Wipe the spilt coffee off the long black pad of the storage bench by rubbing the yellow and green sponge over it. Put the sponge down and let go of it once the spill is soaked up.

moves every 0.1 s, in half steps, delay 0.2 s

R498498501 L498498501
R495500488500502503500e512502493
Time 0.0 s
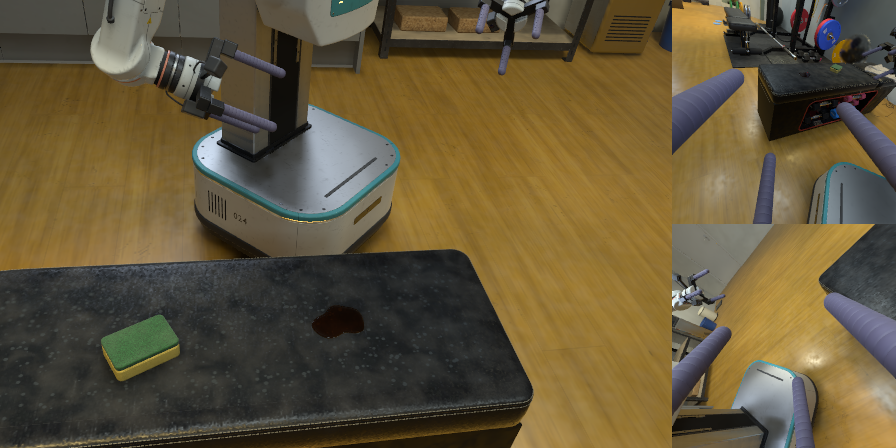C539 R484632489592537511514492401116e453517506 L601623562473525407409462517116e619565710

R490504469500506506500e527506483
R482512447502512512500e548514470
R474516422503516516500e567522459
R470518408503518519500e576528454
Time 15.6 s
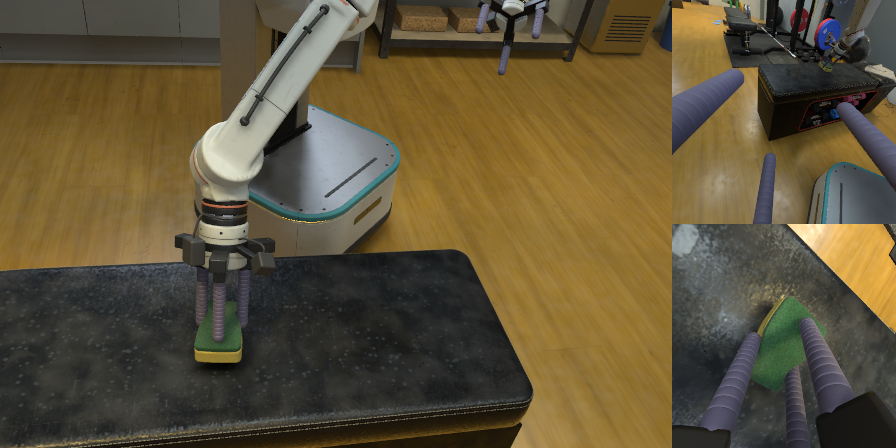C539 R473675401501590456503456410052e519554487 L601623562473525407409462517116e619565710

hold
hold
hold
R515496503
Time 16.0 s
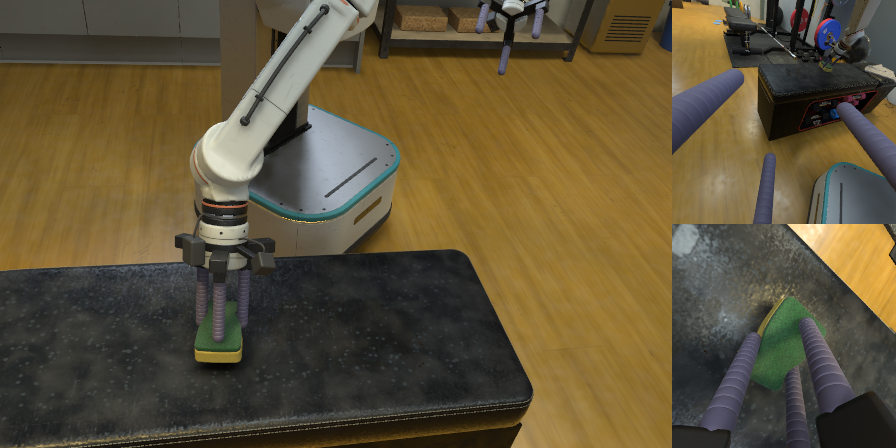C539 R473675401501590456503456410052e519554487 L601623562473525407409462517116e619565710

R534496506
R556496508e534500521
R573496512e546502530
R584496513e551502536
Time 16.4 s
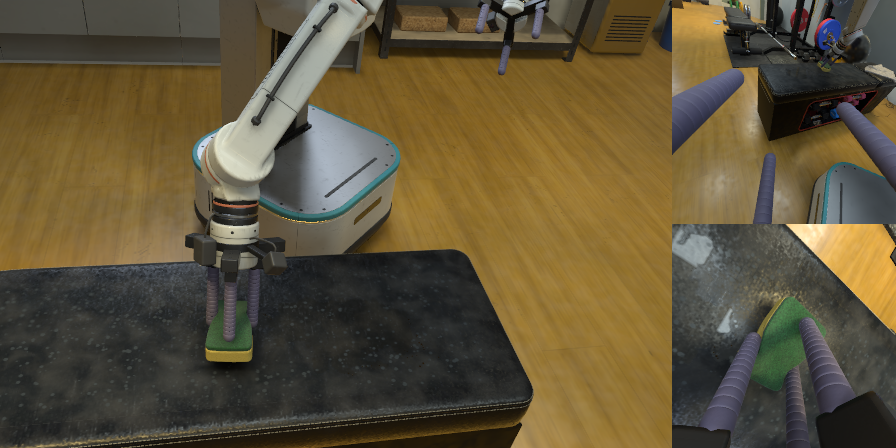C539 R478675401501590456503456410052e521553488 L601623562473525407409462517116e619565710

R586496512e546502537
R587498513e545504538
R587498513e545506538
R587498513e542508538
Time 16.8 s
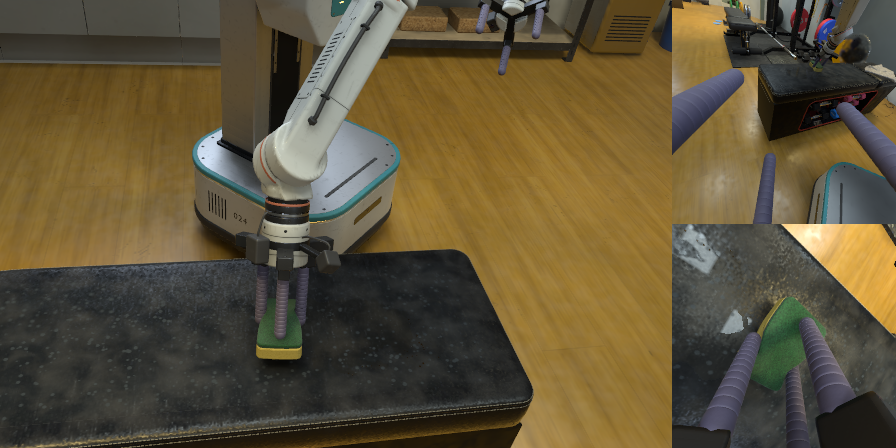C539 R497674404501590456503456410052e531553496 L601623562473525407409462517116e619565710

R586498512e542514538
R587498513e541516539
R587498513e541518539
R587500513e539524538
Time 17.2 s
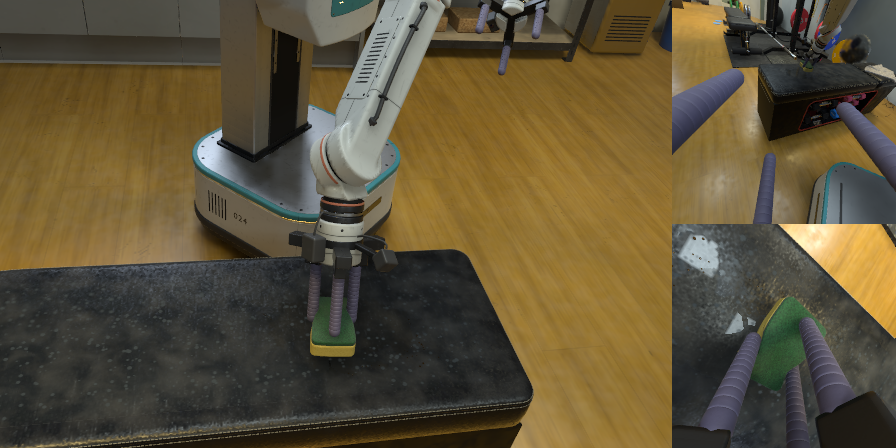C539 R516674406501590456503456410052e540554505 L601623562473525407409462517116e619565710

R588500512e536526537
R586504512e535530536
R583504512e532530536
R576508510e527534529
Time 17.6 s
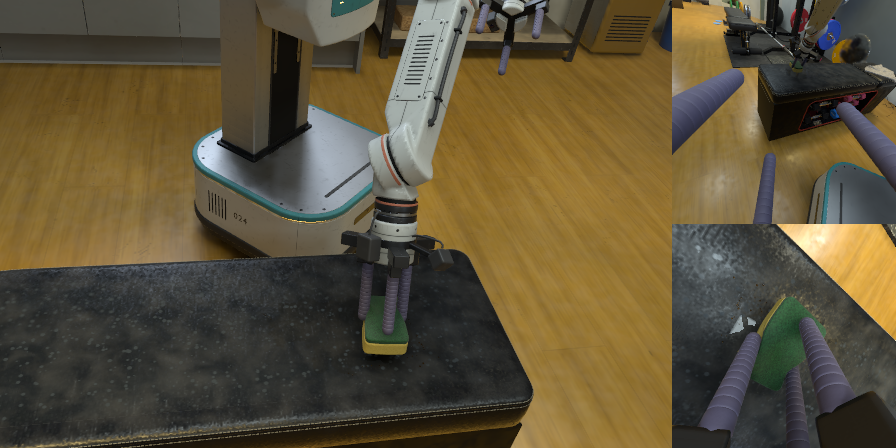C539 R536675409501590456503456410052e549558514 L601623562473525407409462517116e619565710

R565514509
R542518507
R520518502
R503514497498500501500
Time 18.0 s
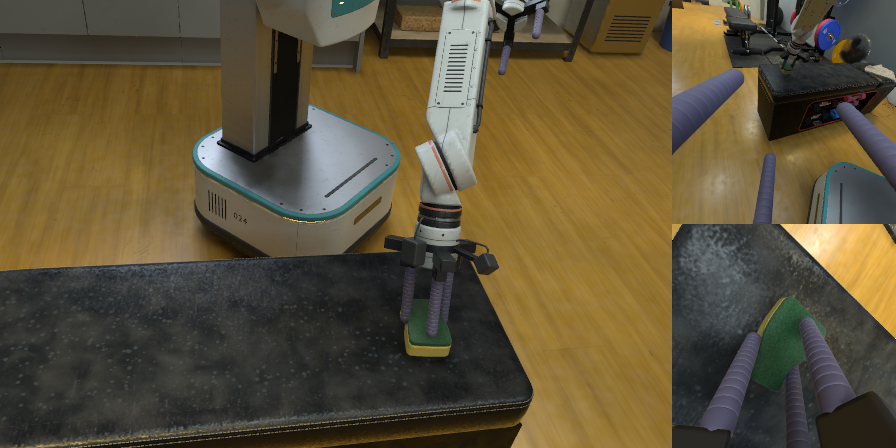C539 R552678411501590456503456410052e555565520 L601623562473525407409462517116e619565710

R491506492497500505500
R477500482495500512500
R464498473494500515500
R456498469499500511500
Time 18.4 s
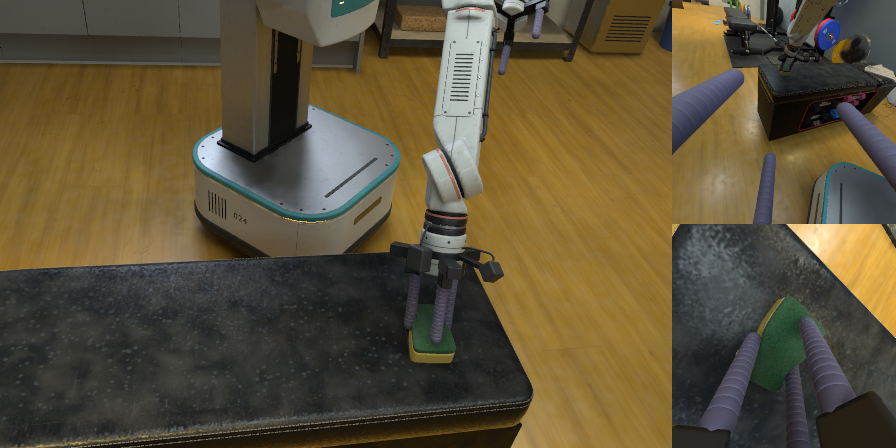C539 R552680410498589455504455411052e556569521 L601623562473525407409462517116e619565710

R447498471501500507500e490516472
R444498477e487506472
R442500481500500500500
R443500482
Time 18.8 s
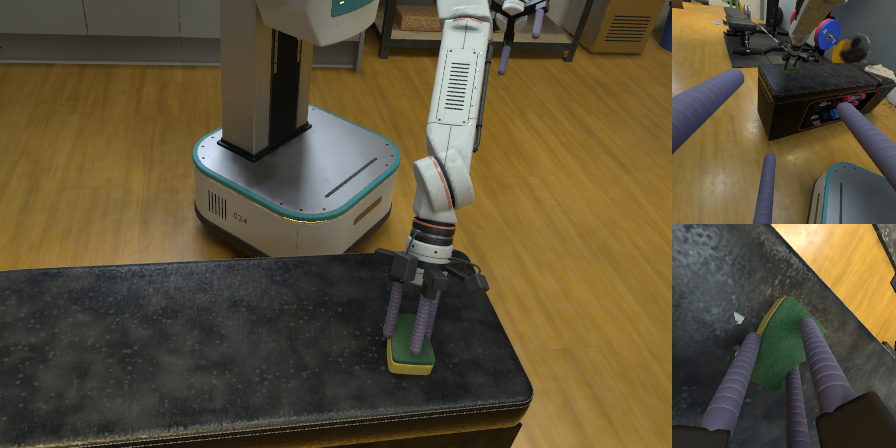C539 R543680404491588454508455411052e556573518 L601623562472525407409462517116e619565710

R443498485501500502500
R442498486
R443500488
R443500491e480496473
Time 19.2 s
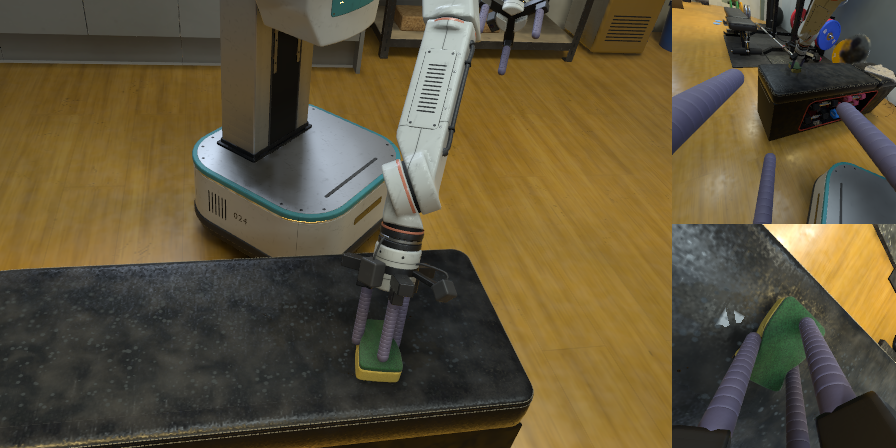C539 R530680400491589455508456411052e551570511 L601623562473525407409462517116e619565710

R440496490
R437488493500500494500
R432480497501500489500
R420476502501500489500e440450459 L498498501
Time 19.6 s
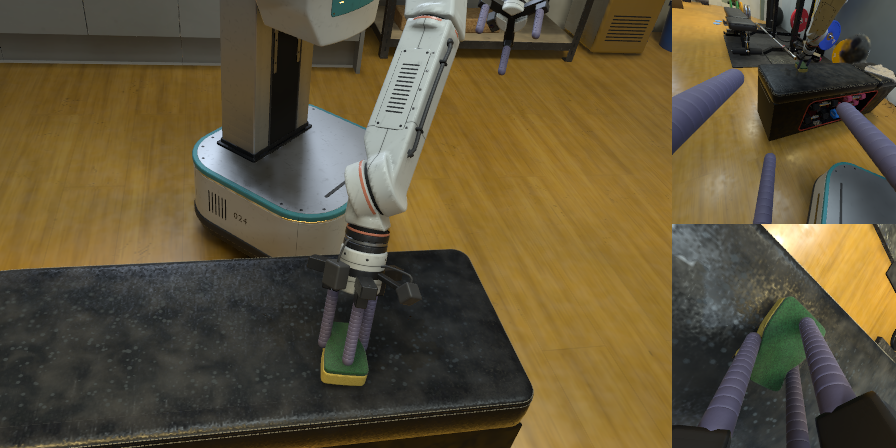C539 R517680398491589455508456411052e546567504 L601623562473525407409462517116e619565710

R411480506501500492500e441458464
R406486509502500493500e439466465
R404490510500500494500e439474465
R404494510499500496500e442480468
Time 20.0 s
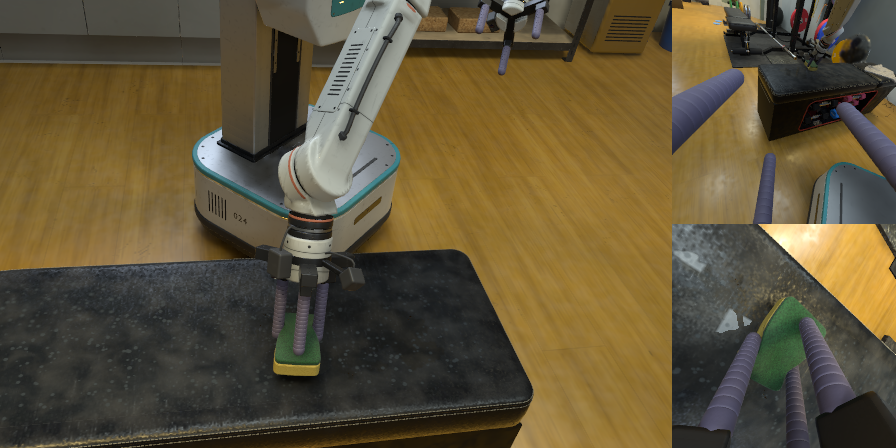C539 R499675398498590456504456410052e532556496 L601623562473525407409462517116e619565710

R408496512500500497500e447488471
R425498510
R445498507502500499500
R471498503
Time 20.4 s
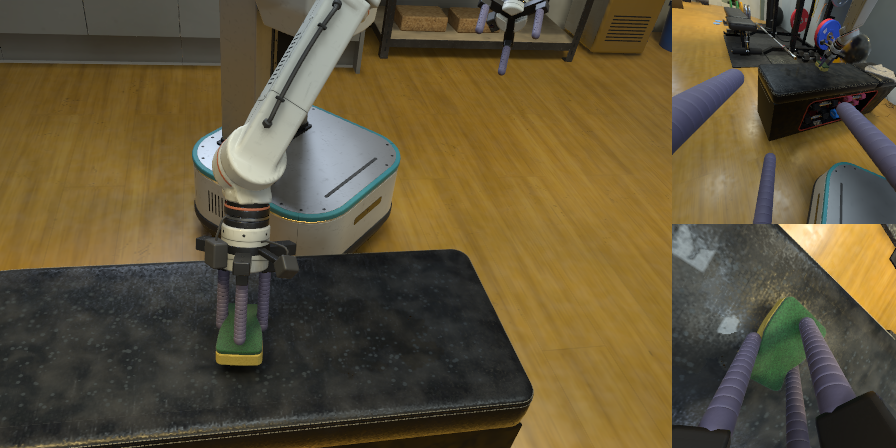C539 R478675400500590456503456410052e519551489 L601623562473525407409462517116e619565710

hold
hold
hold
R483498496
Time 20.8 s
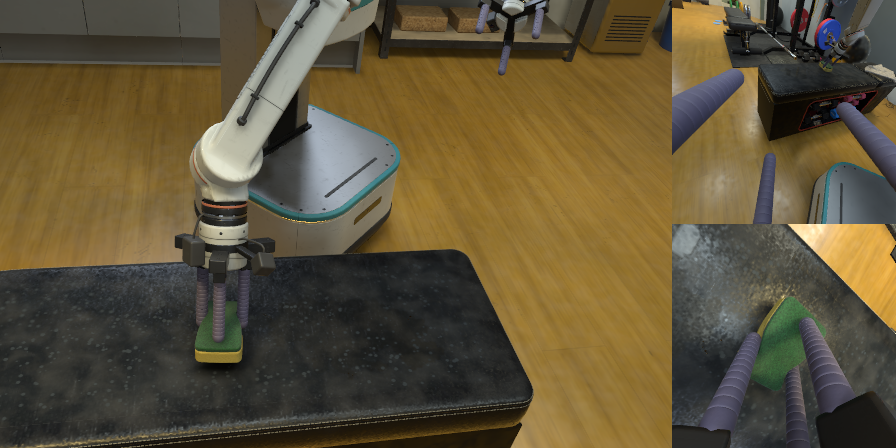C539 R473675401501590457503457410052e514550486 L601623562473525407409462517116e619565710

R465500490
R458510488e475518479
R461520488499500498500e476524478
R475522492
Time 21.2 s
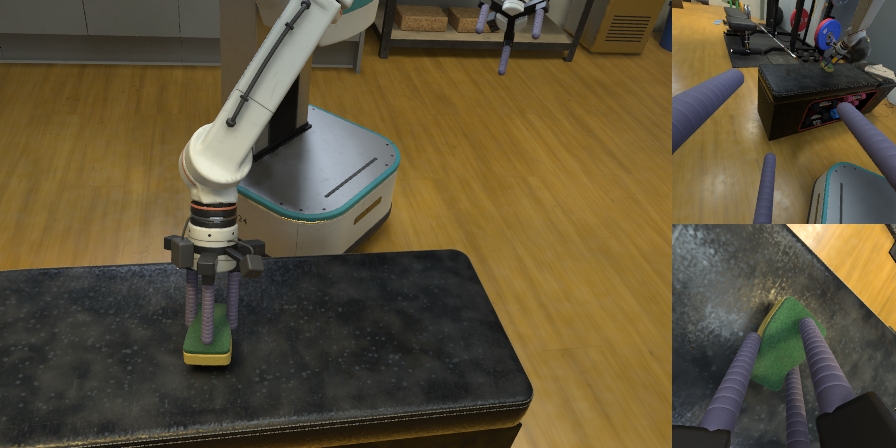C539 R468675399501590457503457410052e511551485 L601623562473525407409462517116e619565710

R489518496
R497510500
hold
hold
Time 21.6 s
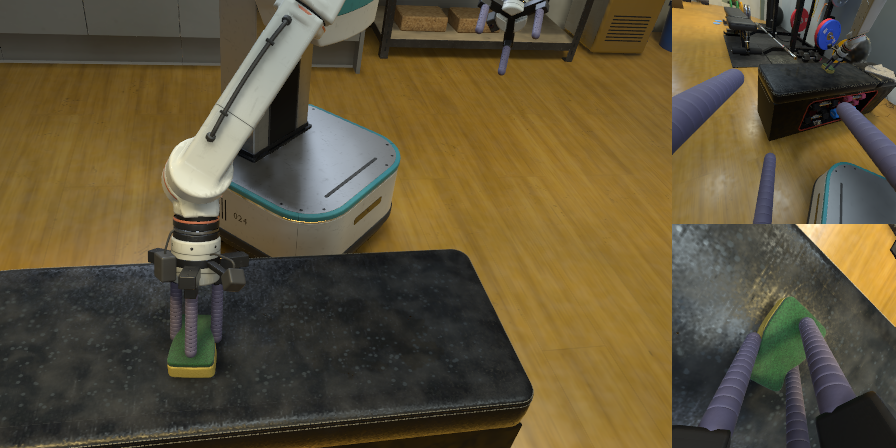C539 R464680397502590456503456410052e507555481 L601623562473525407409462517116e619565710

R500498503500500500540
R500498503500500500540
R498498501500500500540
R498498501500500500524
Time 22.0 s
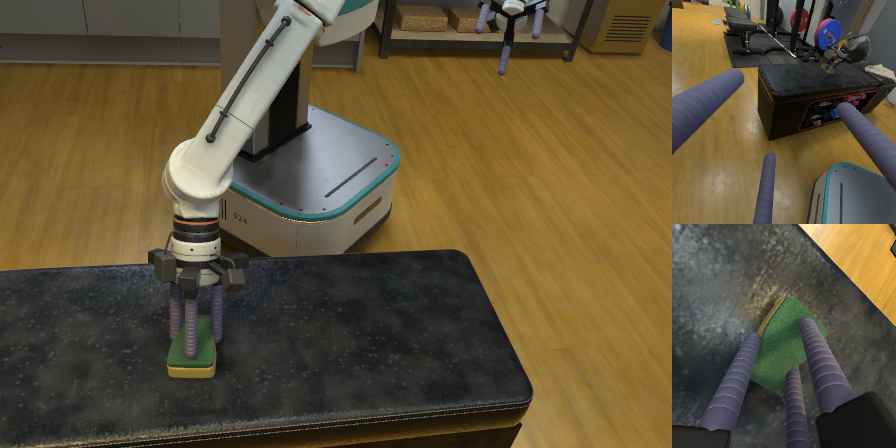C539 R464680398501590456503456410058e507555481 L601623562473525407409462517116e619565710

hold
hold
R501494502
R501474507
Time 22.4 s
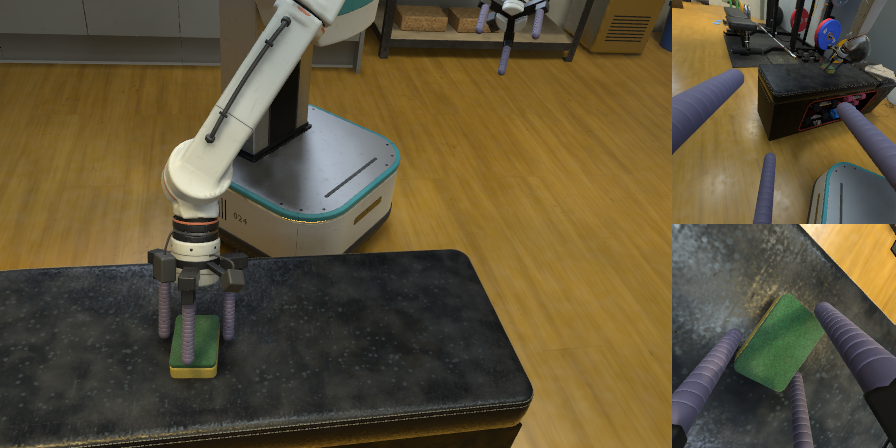C539 R463681398501590456503456410093e507555481 L601623562473525407409462517116e619565710

R500448516500500500523
R500426528e521450535
R502414540e527442545
R504412551e527436553
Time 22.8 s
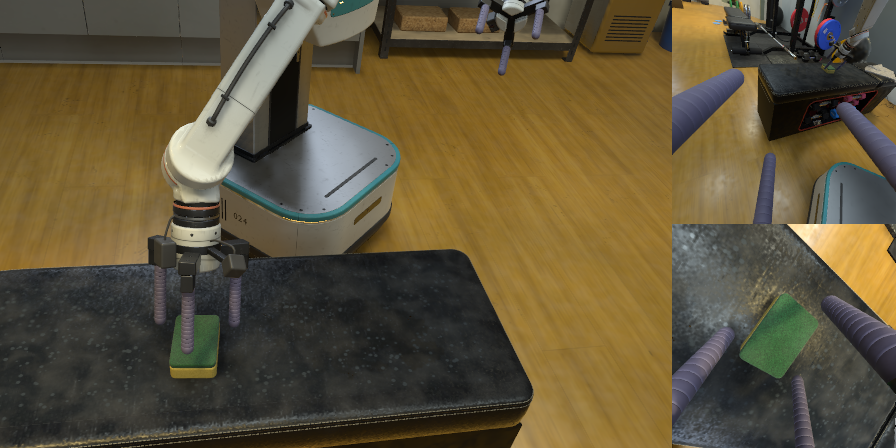C539 R464673400501590456503456410116e507551483 L601623562473525407409462517116e619565710

R503418557e523438556
R504434551e521452550
R503454541
R502476524
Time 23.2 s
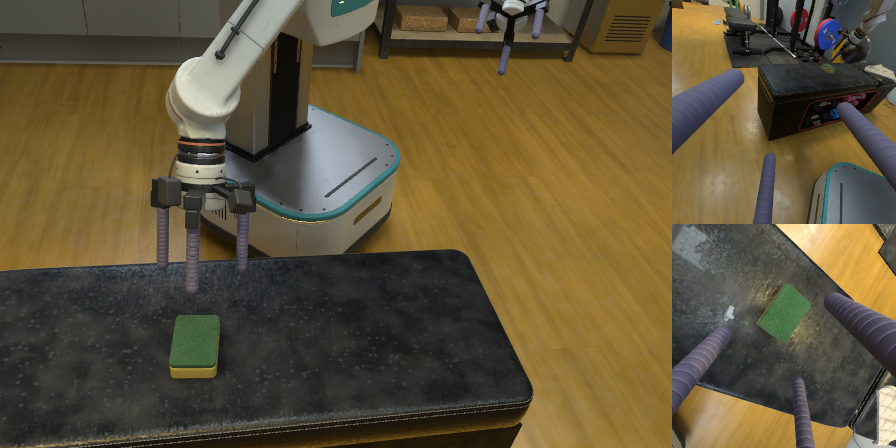C539 R464655411501590456503456410116e513537494 L601623562472525407409462517116e619565710

hold
hold
hold
hold
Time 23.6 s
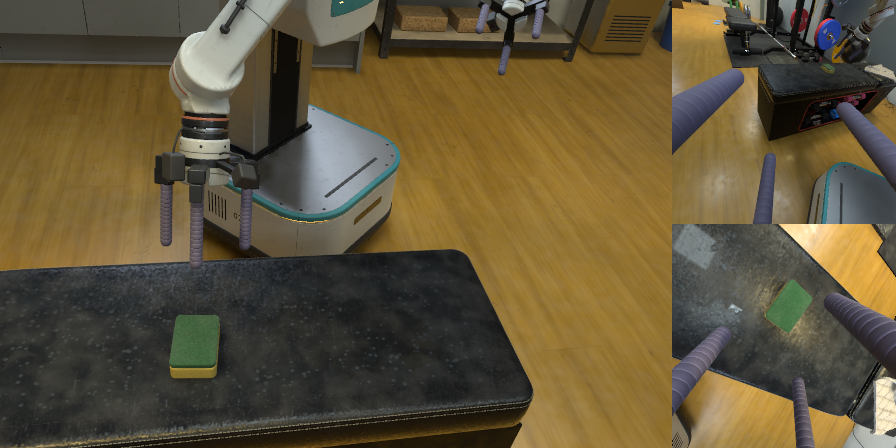C539 R465650415501590456503456410116e515531500 L601623562473525407409462517116e619565710

hold
hold
hold
hold
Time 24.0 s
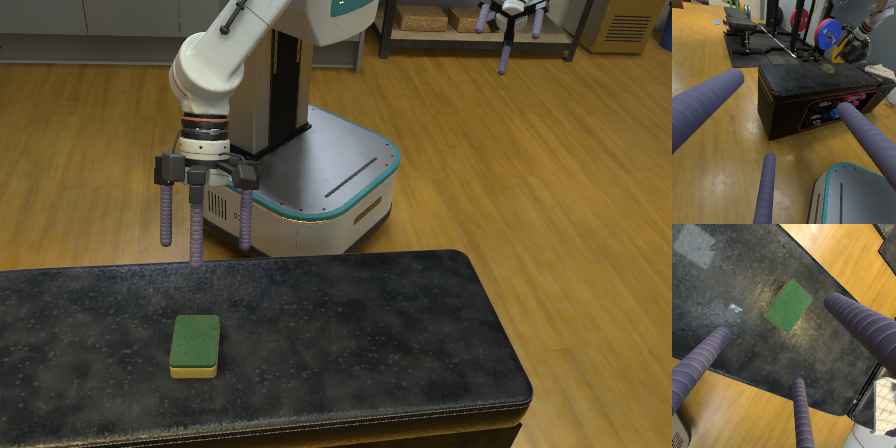C539 R465650415501590456503456410116e515532500 L601623562473525407409462517116e619565710

hold
hold
hold
hold
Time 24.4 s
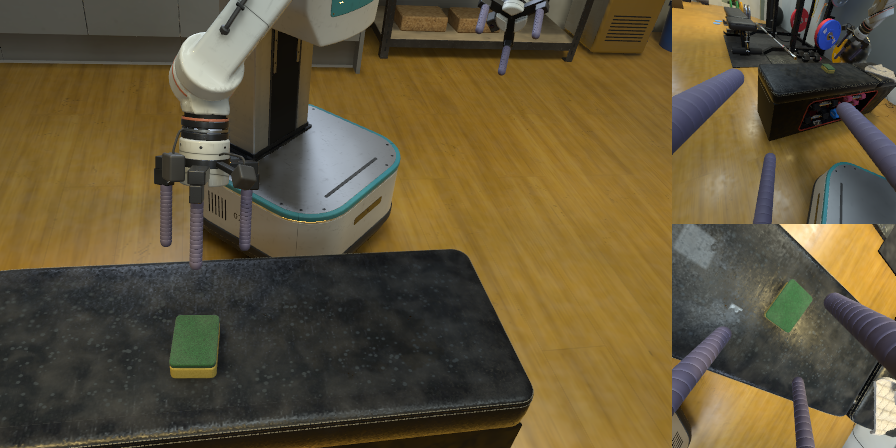C539 R465650415501590456503456410116e515532500 L601623562473525407409462517116e619565710

hold
hold
hold
hold
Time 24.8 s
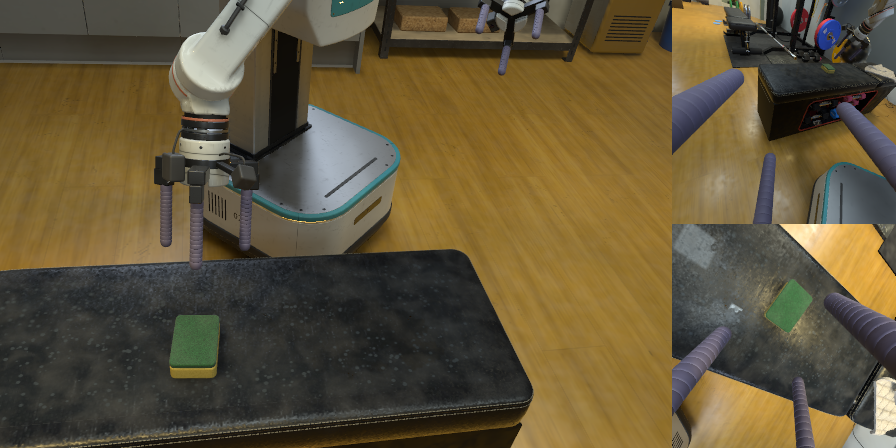C539 R465651415501590456503456410116e515532500 L601623562473525407409462517116e619565710

done
